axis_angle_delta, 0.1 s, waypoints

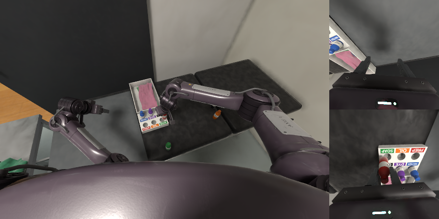R 492 7 133, 24 10 -97, -40 92 -1, 31. L 482 390 173, 42 -4 -91, 9 100 0, 78. Base. Camera 125 2 778, 52 1 -85, 1 -100 0

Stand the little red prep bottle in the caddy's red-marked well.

right position: -2.5 8.2 -0.2; rotation: 0.01 0.02 1.00 6.3; gripper: 2.9
left position: -0.1 -0.1 0.0
base: 0.0 0.0 0.0
